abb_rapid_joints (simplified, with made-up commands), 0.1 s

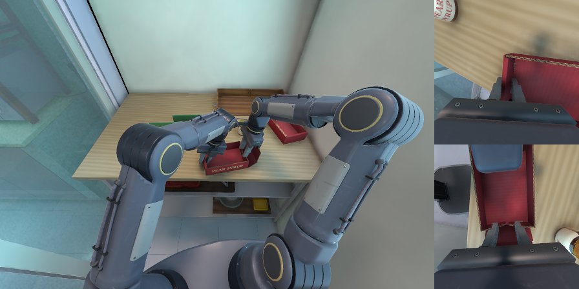R joints 11 25 8 95 -14 59 -86, 472 -239 54, 1 21 -98, 100 -1 1, 36. L joints -46 62 -11 66 -22 80 47, 476 -61 29, 1 35 -94, -1 -94 -35, 19. Torso joints 395. Base. Camera 47 -18 607, 65 -15 -74, -23 -97 0
T_ROB_R: MoveAbsJ [11.1,25.3,8.3,95.4,-13.5,59.3,-86.1], v10, fine, tool0;
T_ROB_R: g_MoveTo 35.5;
T_ROB_L: MoveAbsJ [-46.2,62.1,-11.1,66.4,-21.6,79.6,46.9], v10, fine, tool0;
T_ROB_L: g_MoveTo 19.2;
Set_torso [395.0];
Set_base [0.0,0.0,0.0];

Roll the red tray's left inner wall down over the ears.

T_ROB_R: MoveAbsJ [11.2,25.9,8.1,96.0,-13.9,58.3,-86.1], v50, fine, tool0;
T_ROB_R: g_MoveTo 36.4;
T_ROB_L: MoveAbsJ [-47.0,63.3,-11.8,65.3,-22.6,81.3,46.8], v60, fine, tool0;
T_ROB_L: g_MoveTo 48.2;
Set_torso [394.0];
